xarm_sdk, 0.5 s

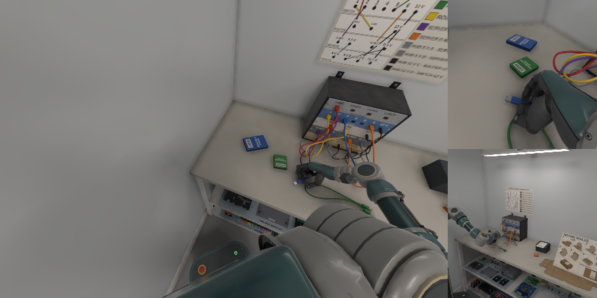R 252 -435 6, 0 50 -87, 100 2 0, 8, tips 18 31 106, 18 64 107, 6 44 74, -10 41 66, -22 39 59. Base. Camera 117 -33 633, 54 -21 -82, -37 -93 0
arm.set_servo_cartesian([252.5, -435.1, 5.7, 179.7, -29.9, 91.1])
arm.set_gripper_position(71)
arm.move_thumb(17.8, 30.8, 105.9)
arm.move_index(17.7, 63.5, 107.4)
arm.move_middle(5.6, 44.2, 74.0)
arm.move_ring(-10.2, 40.6, 66.1)
arm.move_little(-21.5, 39.1, 59.3)
base.move(0.0, 0.0, 0.0)

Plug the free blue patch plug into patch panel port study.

arm.set_servo_cartesian([252.2, -434.8, -5.5, 179.8, -29.9, 91.3])
arm.set_gripper_position(69)
arm.move_thumb(17.7, 30.6, 105.8)
arm.move_index(17.7, 62.8, 107.3)
arm.move_middle(6.3, 43.5, 74.4)
arm.move_ring(-9.6, 39.5, 66.1)
arm.move_little(-21.2, 39.0, 59.7)
